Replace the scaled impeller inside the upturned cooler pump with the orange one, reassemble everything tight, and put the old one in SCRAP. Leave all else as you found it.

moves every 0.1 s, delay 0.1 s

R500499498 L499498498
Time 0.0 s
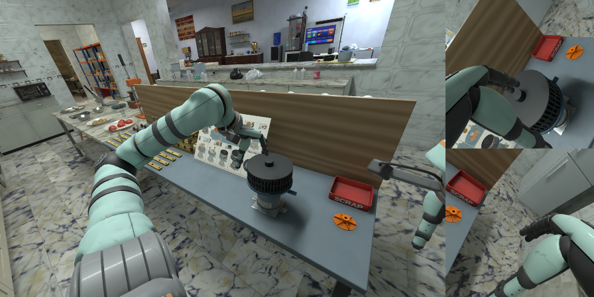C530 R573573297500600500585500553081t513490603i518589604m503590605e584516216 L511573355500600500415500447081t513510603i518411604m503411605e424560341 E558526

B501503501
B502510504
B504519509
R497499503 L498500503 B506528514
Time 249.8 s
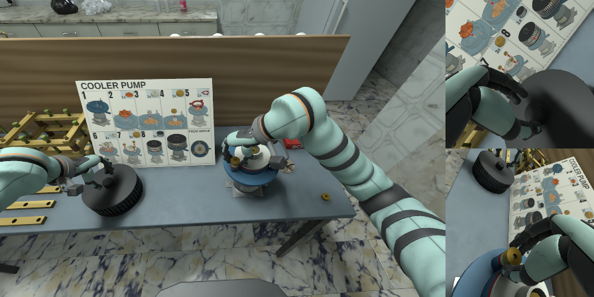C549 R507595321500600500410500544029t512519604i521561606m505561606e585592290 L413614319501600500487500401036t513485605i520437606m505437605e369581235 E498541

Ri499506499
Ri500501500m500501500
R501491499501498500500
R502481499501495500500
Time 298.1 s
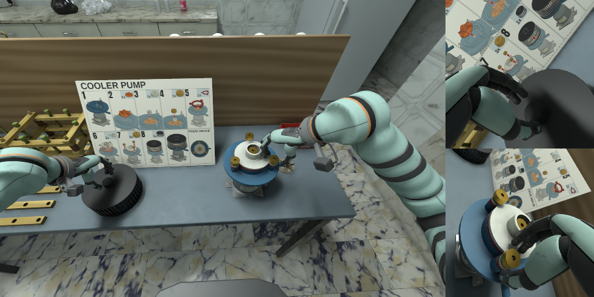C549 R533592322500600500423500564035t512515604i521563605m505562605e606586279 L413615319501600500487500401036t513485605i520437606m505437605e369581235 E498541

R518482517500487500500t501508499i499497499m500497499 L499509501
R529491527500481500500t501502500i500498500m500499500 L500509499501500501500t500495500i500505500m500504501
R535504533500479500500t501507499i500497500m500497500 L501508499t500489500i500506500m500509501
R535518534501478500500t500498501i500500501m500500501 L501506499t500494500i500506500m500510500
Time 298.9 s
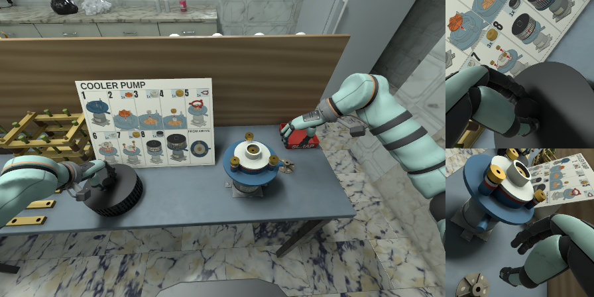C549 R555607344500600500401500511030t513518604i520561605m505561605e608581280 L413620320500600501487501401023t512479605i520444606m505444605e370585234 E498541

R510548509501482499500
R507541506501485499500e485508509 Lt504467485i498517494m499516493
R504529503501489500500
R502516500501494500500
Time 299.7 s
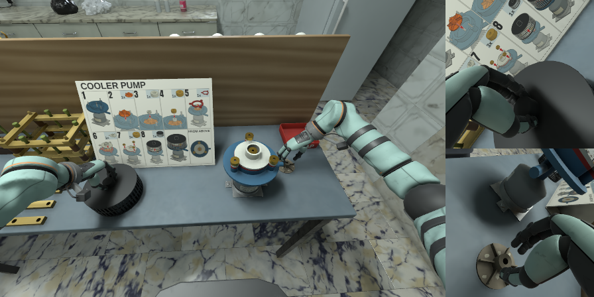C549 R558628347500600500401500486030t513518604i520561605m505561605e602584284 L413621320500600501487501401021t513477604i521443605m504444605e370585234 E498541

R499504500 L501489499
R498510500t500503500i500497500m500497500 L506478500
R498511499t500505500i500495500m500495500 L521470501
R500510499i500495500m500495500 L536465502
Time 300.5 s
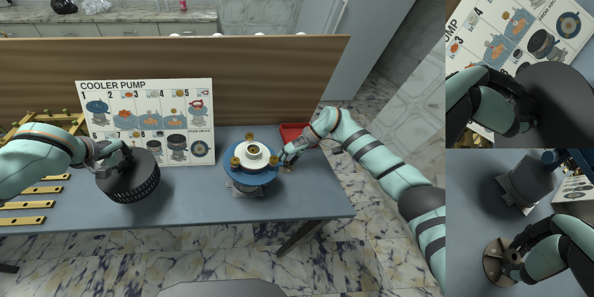C549 R558633348500600500401500486017t513524605i520554606m505553606e600586284 L438597321499600501487501401021t513477604i521443605m504444605e374576260 E498541

Rt501512496i499494498m500494497 L549462503
Rt502524491i498489496m499489495 L550462503
Rt504530487i497485494m499486493 L550463503
Rt503526489i498486495m499488494 L550464503
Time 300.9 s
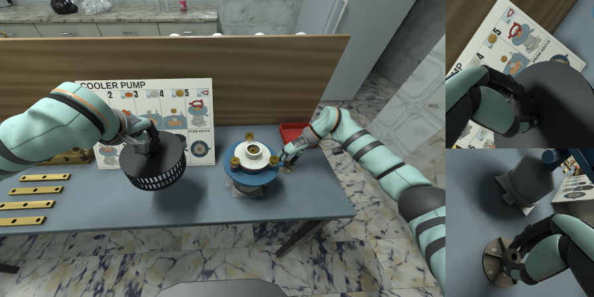C549 R558633347500600500401500486013t513527604i520553605m505551605e600586284 L459582323499600500487500401021t513477604i521443605m504444605e388562283 E498541

Rt502521492i498488496m500490496 L553468503500501499500e545471539
Rt502520493m501491496 L555472503e550475534
Rt502518493 L557479503e554480529
Rt502517494i499490497m500493497 L558485504
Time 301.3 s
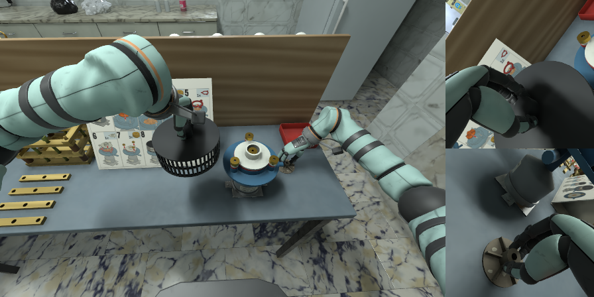C549 R558633347500600500401500486013t513526604i519553605m506551605e600586284 L487570325499600500487500401021t513477604i521443605m504444605e410549298 E498541

Rt501515495i499491497 L559491504
Rt501514495m499494497 L559495504e557496512
Rt501513496i499492497m500494498 L556499503e555504508
Rt501512496m500495498 L550502502
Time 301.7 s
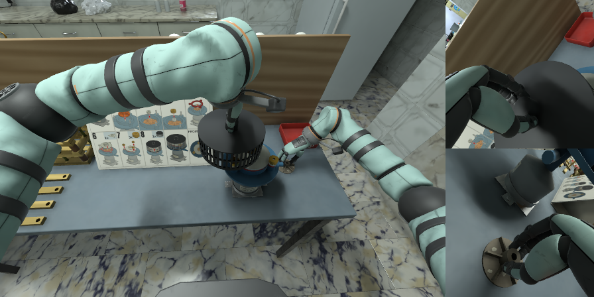C549 R558633347500600500401500486014t513526604i520553605m505551605e600586284 L510569327499600500487500401021t513477604i521443605m504444605e435545304 E498541

Rt501514495i499491497m500494497 L532508502
Rt501518494i498489497m500492497 L514511501
Rt501517495i498490497 L503508500t503468486i497518494
Rt501518493i498489496m500492496
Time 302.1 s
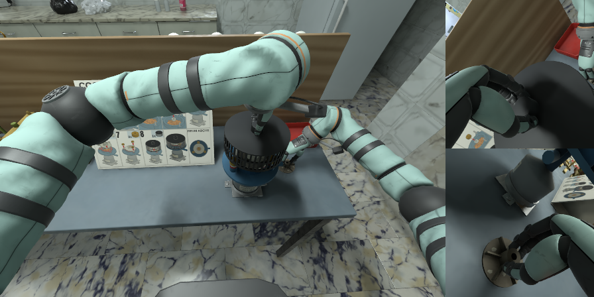C549 R557633347500600500401500486014t513526604i520553605m506551605e600586283 L519573327499600500486500401021t512477604i521443605m504444605e443547304 E498541

Rt501518494
Rt501516495i498491497m499493497
hold
hold
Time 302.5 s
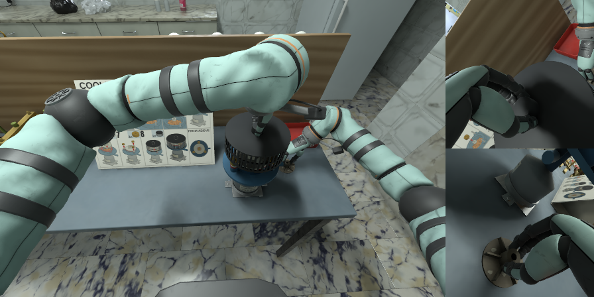C549 R557633347500600500401500486014t513526604i520553605m505551605e600586283 L519573327500600500486500401021t512477604i520443605m504444605e443547304 E498541

R498498499t502515495i499491497m500494497 L497498499
L496498499
hold
hold
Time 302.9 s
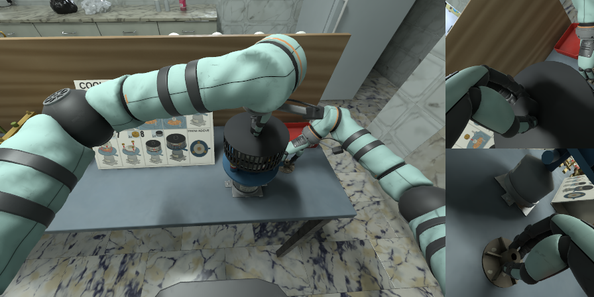C549 R557633347500600500401500486014t513526604i520553605m505551605e600586283 L519573328500600500486500401021t512477604i520443605m504444605e443547304 E498541

hold
L499499498501500500500
L499500498502500499500
L499502498
L499504498
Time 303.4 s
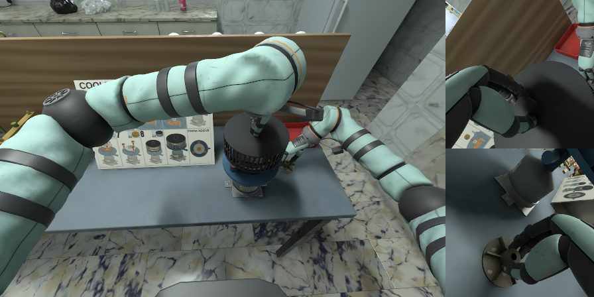C549 R557633347500600500401500486014t513526604i520553605m505551605e600586284 L519574327501600502486502401021t512477604i520443605m504444605e442548304 E498541

L499508499
L499511499
L499513498
L499514498
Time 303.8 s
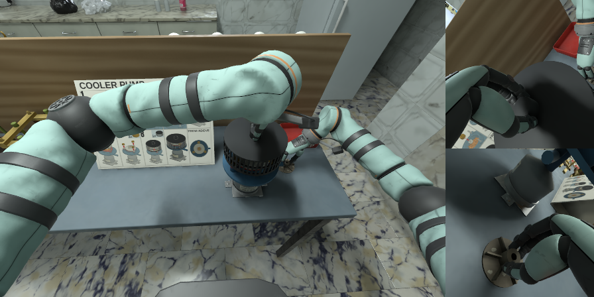C549 R557633347500600500401500486014t513526604i520553605m505551605e600586284 L519578327501600502486502401021t512477604i520443605m504444605e442552304 E498541

L498515499e500518498
L498514499
L499510499
L499506498
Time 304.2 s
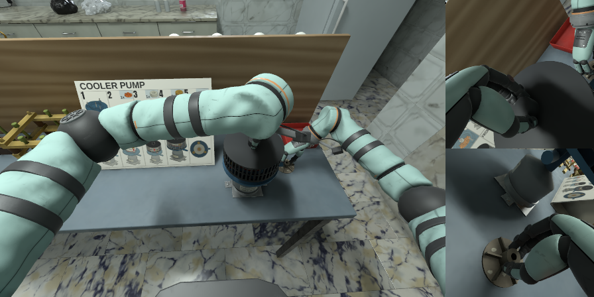C549 R557633347500600500401500486014t513526604i520553605m505551605e600586284 L518586328501600502486502401021t512477604i520443605m504444605e441558304 E498541

hold
L499500498i497519493
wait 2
L499504498t505464482i498521492m501518492
L499508498i498522492
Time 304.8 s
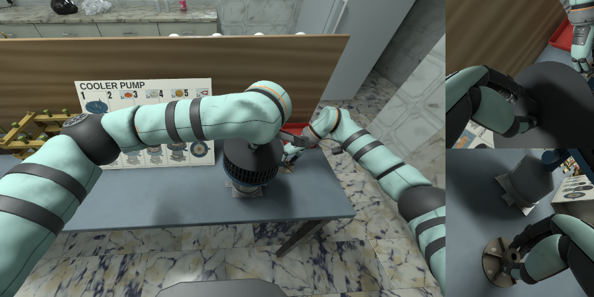C549 R557633348500600500401500486014t513526604i520553605m505551605e599586284 L519587328501600502486502401021t512477604i520443605m504444605e441559304 E498541

L499511498t505463481i497522491
L499514499t505463481i496520493m499519491
Lt504465482
Lt505464482
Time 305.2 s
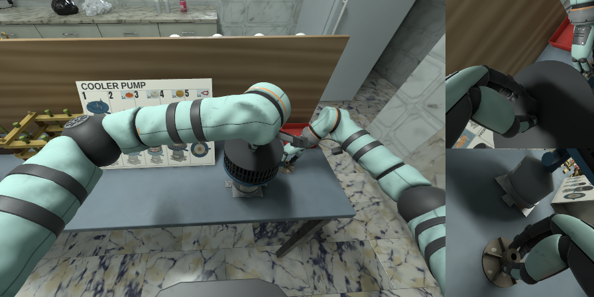C549 R557633348500600500401500486014t513526604i520553605m505551605e599587285 L519587329501600502487503401021t513476604i520442606m506442605e442560305 E498541

L500509499
L500504499
L499500499
L499496498
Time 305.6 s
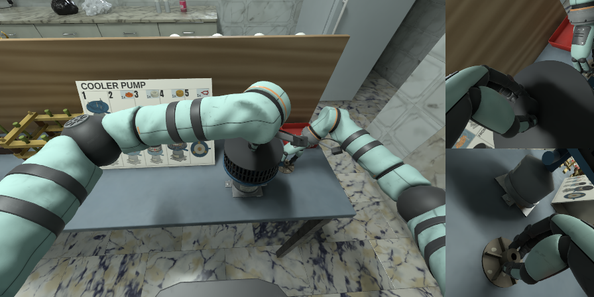C549 R557633348500600500401500486014t513526604i520553605m505551605e599586284 L519587328501600502486502401021t513476604i520442606m506443605e442559304 E498541

L499495498
hold
Rt501516495i498490497m500494498
hold
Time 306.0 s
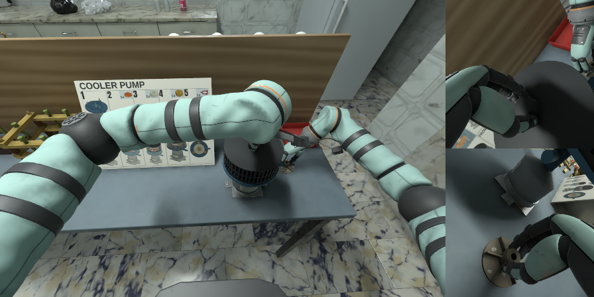C549 R557633347500600500401500486014t513526604i520553605m505551605e600586283 L518586327501600502486502401021t513476604i520442606m506443605e441558303 E498541

hold
R500487500500504500500 Lt502480493i499511497m499510496
R503476505500508500500t501514495i499491497m499495498 Lt500501500i500501500m500501500
R511471519500515500500t501513496 Li500499500m500499500
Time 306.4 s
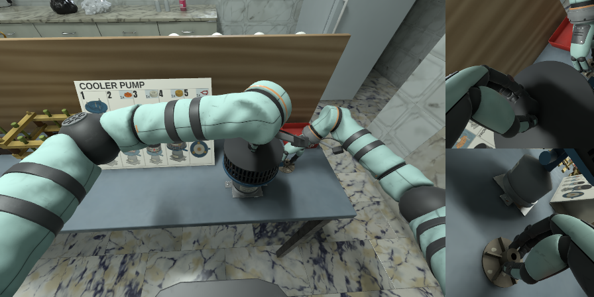C549 R558630348500600500400500490014t513526604i520553605m506552605e601585283 L518586327501600502486502401022t513477604i521442606m506443605e441558303 E498541

R519469534500522500500i499492497 L499497498t500501500i499498500m500498500
R525473543500525500500i498491497 Lt500501500i499498500m500498500
R528480549501527500500t502515495m500494498 Lt500502500i499498500m500498500
R528488550501526500500t502517494i498490496m500493497 Lt500507500i500494499m500494499
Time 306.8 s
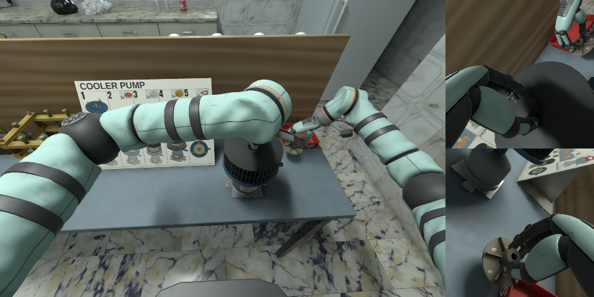C549 R567618364500600500403500523014t513526604i520553605m505552605e597577291 L518586328501600502486502401027t513479604i520439606m506439606e441558304 E498541

R526496545501524499500i498489496 L499498499i500495499
R517506530501518499500 L499489499t500504500i500498500m500498500
R508512514501512499500 L498478498i500501500m500501500
R503508504 L489468494499500501500i500502500
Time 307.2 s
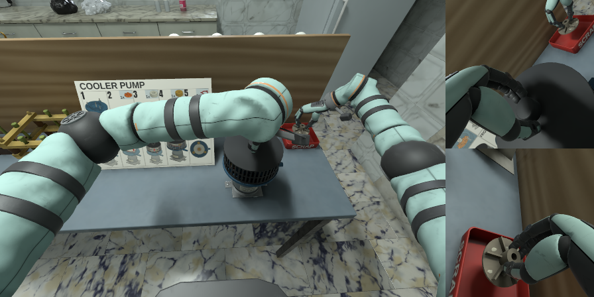C549 R577620382499600500416499554013t513526604i520553605m505551605e585568300 L518582327501600502486502401037t513485604i520435605m506435605e442554304 E498541

R500502499501502499500 L478462490t500503500i500499500m500499500
Rt501512497i499492498m500496499 L462472485499500500500t500508500i500493500m500492500e466482499
L448489480t500512500i500489500m500489500e452494495
R498497497500500499500 L442497478e445498490
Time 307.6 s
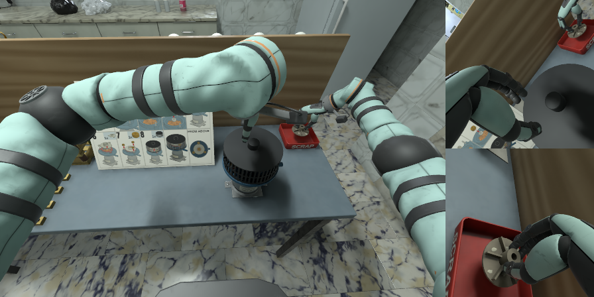C549 R577621382500600500417499555014t513526604i520553605m505552605e584568301 L506571323500600501486501401045t513489604i520432605m506432605e426545303 E498541

R498497497t501511496 L441498477e444498485
Rt501510497i499493498 L441500477e443502480
Rt501509497m500497498 L442500477e444503474
Rt501510497 L445499478e445502468
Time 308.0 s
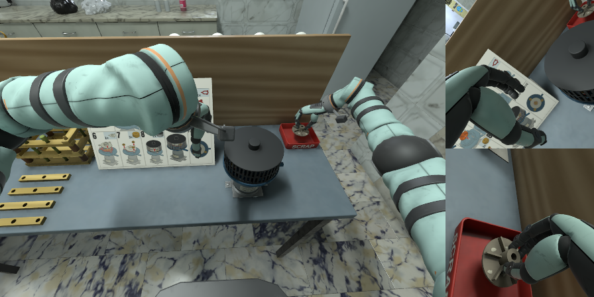C549 R578621382500600500417500555014t513526604i521553605m505552606e584568301 L481571313501600501486501401059t513497604i520425605m506425605e402545294 E498541

Rt501511497m500496499 L449499479e451505465
Rt501512496 L460499484e463507470
Ri498492497m500496498 L473500489
Rm500495498 L487500494
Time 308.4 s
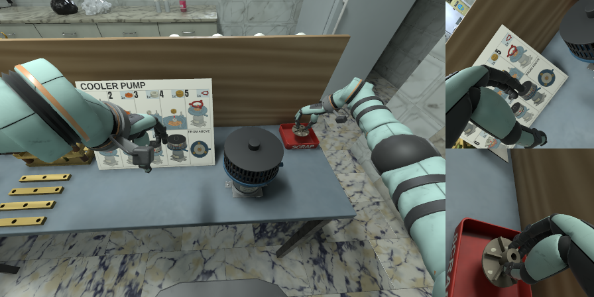C549 R578621382500600500417500555014t513526604i521553605m505552606e584568301 L462571306501600501486501401060t513497604i520425605m506425605e385547281 E498541

hold
hold
hold
hold
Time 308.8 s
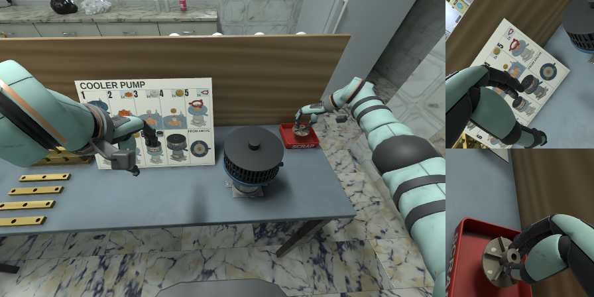C549 R578621382500600500417500555014t513525604i520553605m506552605e584568301 L459571305500600500486500401060t513497604i520425605m506425605e384546280 E498541

hold
R499505496500507500500
R499512495500515500500
R500517494500521500500t502513496
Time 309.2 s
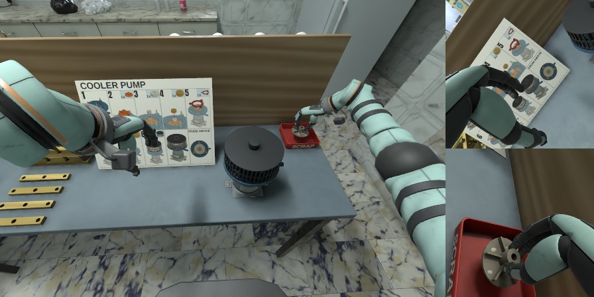C549 R578624382501600500423501564014t513525604i520553605m506551605e589574297 L460571305500600500486500401060t513497604i520425605m506425605e384546280 E498541

R500520494500523501500t502515495i499491497m499495497e511530481
R500516496501516501500t502517494m499494497
R499510498t502514496i499493498m500495498
R499505499500502500500t500504499i499498499m500499500
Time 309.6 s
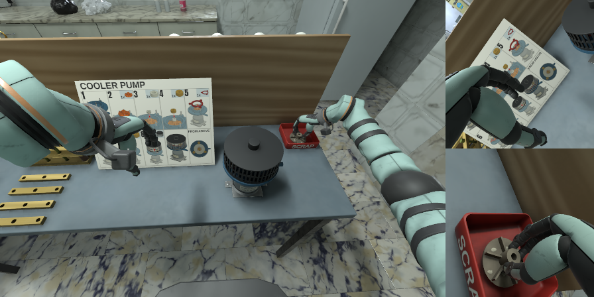C549 R578631381500600500440500580014t513526604i521553605m505551605e592584291 L459571305500600500486500401060t513497604i520425605m506425605e384547281 E498541

R499501499t500499500i499501500m501501500
Rt500498500i499501500m500501500
Rt500498500i500502500m500502500
Rt500498500i500502500m500503500
Rt500494500i500506500m500508500
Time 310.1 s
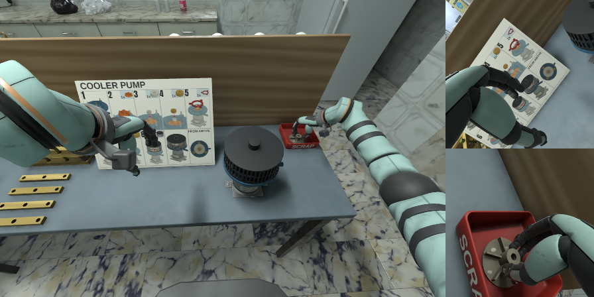C549 R578632381500600500441500581018t513523604i520555605m505553605e592584291 L460571305500600500486500401060t513497604i520425605m506425605e384547281 E498541

Rt500493500i500505500
Rt500493500
R500497498t500494500
R500488498t500498500
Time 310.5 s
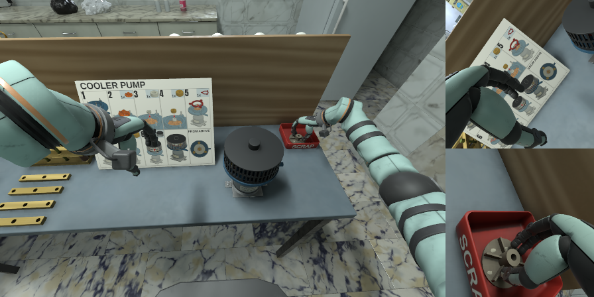C549 R578632381500600500441500580031t513517604i520560605m506561605e592584291 L460571305500600500486500401060t513497604i520425605m506425605e384547280 E498541

R500476497t500502500
R500462490
R500453479t500498500i500504500m500504500
R501458465t500491500i500510500m500509500
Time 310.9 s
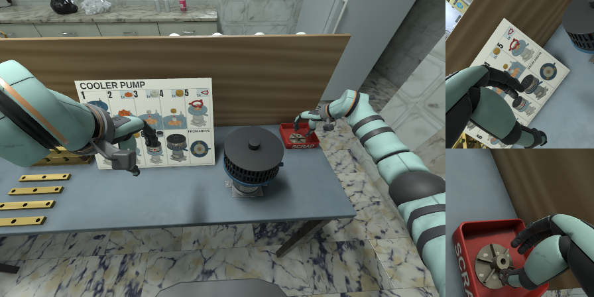C549 R578620378500600500441500581031t513517604i520560605m506561605e601580286 L460571305500600500486500401060t513497604i520425605m506425605e384547280 E498541

R502469456t500486500i500515500m500514500
R501479462
R500487475
R500493487 L499499500
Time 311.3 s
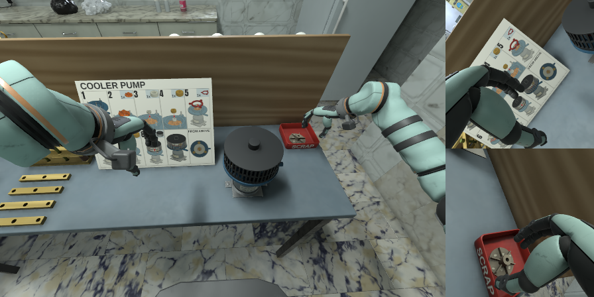C549 R578608363501600501441500581058t513505604i520575605m506574605e612580276 L459571306500600501486500401060t513497604i520425605m506425605e384547281 E498541

hold
hold
hold
hold
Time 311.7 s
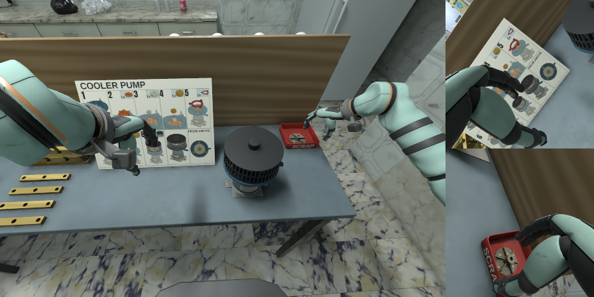C549 R578607361500600500441500580060t513503604i520576605m506576605e613579275 L459571306500600500486500401060t513497604i520425605m506425605e384547280 E498541

hold
hold
hold
hold
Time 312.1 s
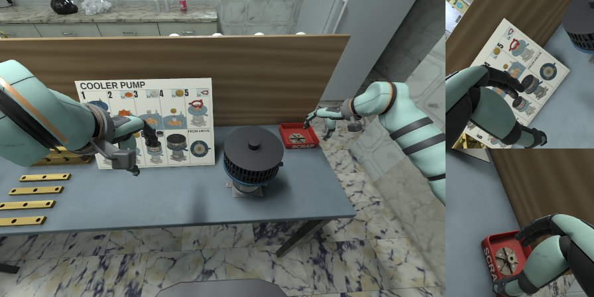C549 R578607361500600500441500580060t513503604i520576605m506576605e613579275 L459571306500600500486500401060t513497604i520425605m506425605e384547281 E498541

hold
hold
hold
hold
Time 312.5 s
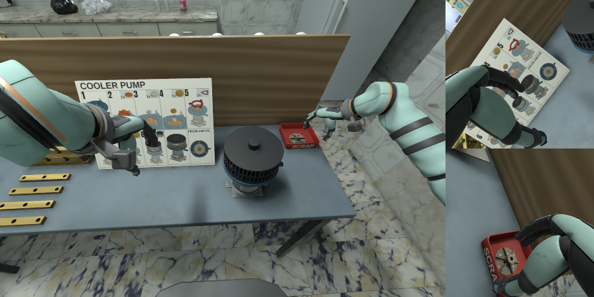C549 R578607361500600500441500580060t513503604i520576605m506576605e613579275 L459571306500600500486500401060t513497604i520425605m506425605e384547281 E498541

hold
hold
hold
hold
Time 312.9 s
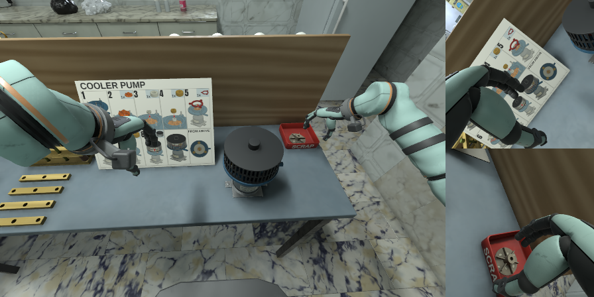C549 R578607361500600500441500580060t513503604i520576605m506576605e613579275 L459571306500600500486500401060t513497604i520425605m506425605e384547281 E498541

done
